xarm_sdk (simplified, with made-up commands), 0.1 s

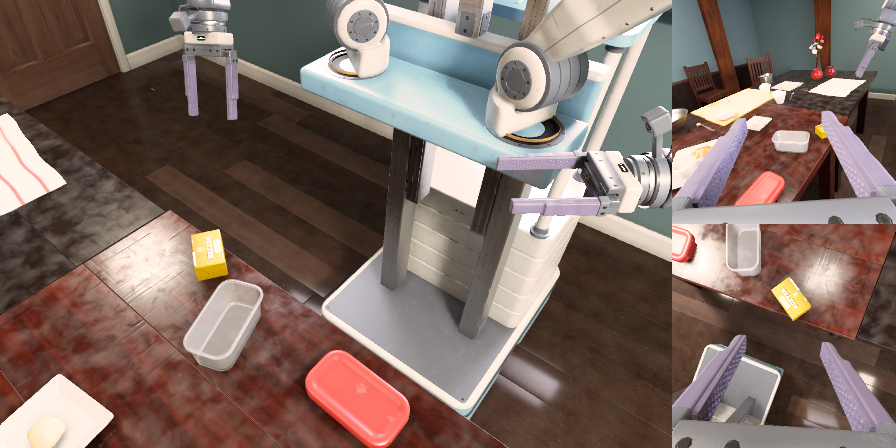R 571 -297 287, 34 23 -91, 27 -95 -14, 80. L 522 262 369, 59 -80 -7, -80 -59 -3, 80. Camera 1041 406 766, -55 -47 -69, -64 77 -1
right.set_servo_cartesian([571.1, -297.3, 287.0, -171.2, -22.5, 12.3])
right.set_gripper_position(850)
left.set_servo_cartesian([522.4, 262.2, 369.4, -154.6, -85.6, -79.0])
left.set_gripper_position(850)

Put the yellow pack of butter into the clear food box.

right.set_servo_cartesian([587.7, -294.9, 242.4, -164.8, -24.8, 19.7])
left.set_servo_cartesian([522.4, 262.1, 369.5, -154.5, -85.6, -79.0])
